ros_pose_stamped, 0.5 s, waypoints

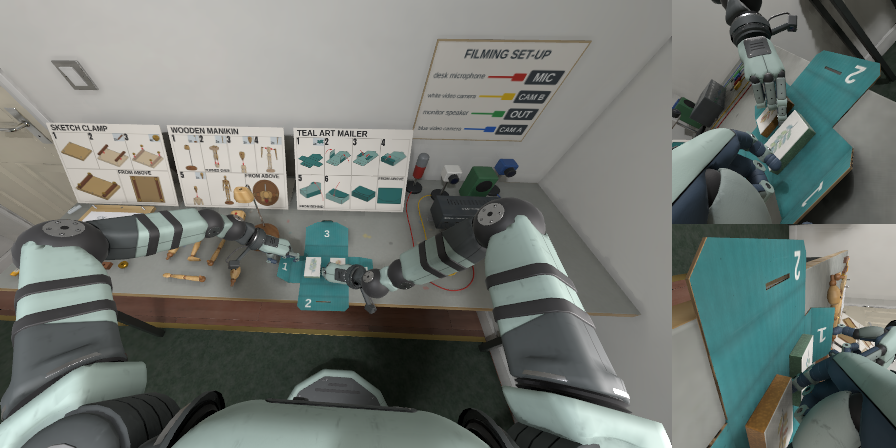R 465 21 8, 64 2 -77, -2 100 1, 49, tips 7 -3 104, 9 81 105, 5 36 62, -8 34 54. L 475 186 31, 0 -11 -99, -8 99 -11, 34, tips 13 -7 93, 13 -72 94, 5 -37 62, -8 -34 56. Base. Camera 128 5 665, 63 3 -78, 5 -100 0
right_pose: {position: {x: 0.4652, y: 0.0210, z: 0.0083}, orientation: {x: -0.006, y: 0.940, z: 0.010, w: 0.341}}
right_gripper: {position: 0.0489}
right_thumb: {thumb_x: 0.0068, thumb_y: -0.0027, thumb_z: 0.1040}
right_index: {index_x: 0.0093, index_y: 0.0812, index_z: 0.1049}
right_middle: {middle_x: 0.0053, middle_y: 0.0362, middle_z: 0.0617}
right_ring: {ring_x: -0.0081, ring_y: 0.0344, ring_z: 0.0540}
left_pose: {position: {x: 0.4750, y: 0.1855, z: 0.0310}, orientation: {x: 0.038, y: -0.998, z: 0.054, w: 0.002}}
left_gripper: {position: 0.0343}
left_thumb: {thumb_x: 0.0129, thumb_y: -0.0073, thumb_z: 0.0934}
left_index: {index_x: 0.0130, index_y: -0.0717, index_z: 0.0944}
left_middle: {middle_x: 0.0054, middle_y: -0.0368, middle_z: 0.0621}
left_ring: {ring_x: -0.0081, ring_y: -0.0337, ring_z: 0.0558}
base: {forward: 0.0000, left: 0.0000, turn_left: 0.000}

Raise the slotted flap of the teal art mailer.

right_pose: {position: {x: 0.4658, y: 0.0195, z: 0.0009}, orientation: {x: -0.008, y: 0.941, z: 0.004, w: 0.338}}
right_gripper: {position: 0.0476}
right_thumb: {thumb_x: 0.0128, thumb_y: -0.0017, thumb_z: 0.1051}
right_index: {index_x: 0.0125, index_y: 0.0800, index_z: 0.1056}
right_middle: {middle_x: 0.0053, middle_y: 0.0363, middle_z: 0.0619}
right_ring: {ring_x: -0.0081, ring_y: 0.0344, ring_z: 0.0541}
left_pose: {position: {x: 0.4898, y: 0.1544, z: 0.0284}, orientation: {x: 0.084, y: -0.995, z: 0.052, w: -0.004}}
left_gripper: {position: 0.0416}
left_thumb: {thumb_x: 0.0129, thumb_y: -0.0028, thumb_z: 0.0983}
left_index: {index_x: 0.0130, index_y: -0.0767, index_z: 0.0994}
left_middle: {middle_x: 0.0054, middle_y: -0.0368, middle_z: 0.0620}
base: {forward: 0.0001, left: 0.0000, turn_left: 0.000}
